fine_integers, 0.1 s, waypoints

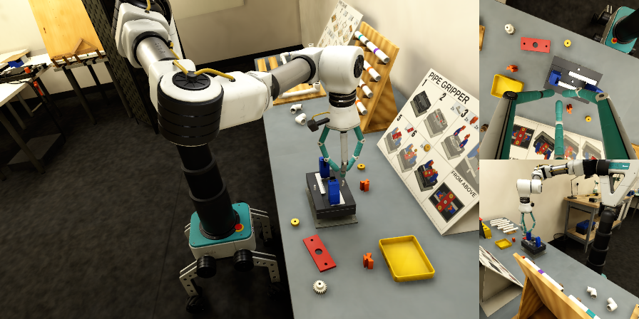R 457 -376 164, -1 -3 -100, 21 98 -3, 18, tips 0 -18 197, 12 7 197, -12 7 196. Base. Camera 251 -1018 740, -7 80 -59, 98 -6 -19
45721,-37647,16427,-3270,-31147,410,1752,0,-1778,19689,1168,689,19659,-1230,698,19635,0,0,0

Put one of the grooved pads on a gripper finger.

49956,-33897,13427,6844,-30699,226,3568,0,-2419,19927,2155,1186,19930,-2099,1191,19906,3,-76,0
